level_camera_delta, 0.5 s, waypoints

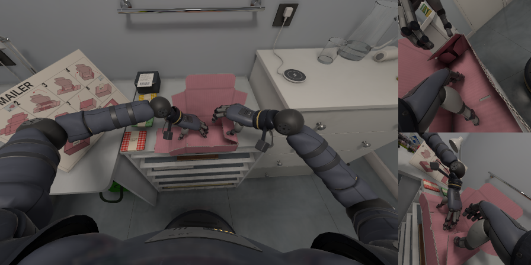R 90 447 343, -34 91 24, -74 -41 53, 57, tips 17 12 125, 21 84 125, 4 84 125, -12 85 122, -27 87 110. L -29 558 369, -1 100 5, -99 0 -14, 96, tips 16 12 123, 21 -104 125, 4 -107 125, -12 -107 121, -28 -103 103. Base. Camera 1354, 0 82 57, 100 0 0

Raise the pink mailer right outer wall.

R584492504503507504501t499498500i500500500m500500500r500500500l500500500 L495511497497500505500t500500500i500498499m501508502r500500500l500499499 B500500500
